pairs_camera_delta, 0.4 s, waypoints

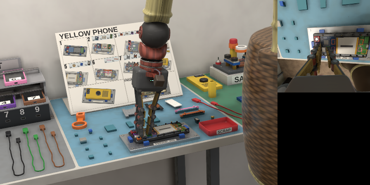R 17 103 1331, -9 96 28, 95 0 33, 15. Base. Camera 1386, -7 -94 -33

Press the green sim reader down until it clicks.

position x=-1 y=+2 z=+1 rotation rx=-0.2 ry=-0.1 rz=+0.2 grip=+1 | base forward=+0 left=+0 turn_left=+0.0
